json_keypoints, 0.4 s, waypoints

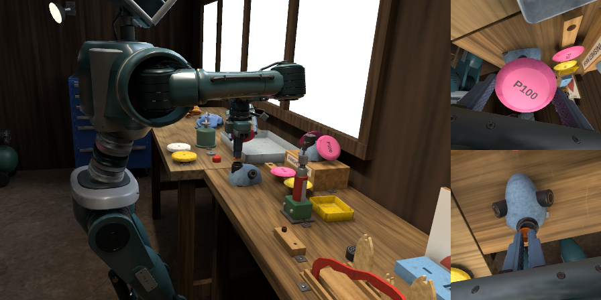R 384 -7 103, 0 0 -100, -17 -99 0, 9. L 476 122 135, -26 -75 -61, 76 -55 34, 89. Base. Camera -176 -1015 466, 43 85 -29, 90 -44 4
{"right": {"points": [384.5, -6.9, 223.0, 386.5, 6.8, 102.9, 381.6, -21.4, 103.0]}, "left": {"points": [507.1, 211.5, 208.2, 517.2, 92.0, 153.5, 433.9, 151.8, 116.3]}, "base": [0.0, 0.0, 0.000]}

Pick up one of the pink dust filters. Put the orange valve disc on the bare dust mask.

{"right": {"points": [384.3, -9.8, 217.4, 386.1, 2.9, 97.3, 381.7, -23.1, 97.4]}, "left": {"points": [507.4, 211.0, 208.1, 513.7, 94.3, 151.5, 437.9, 148.9, 117.6]}}
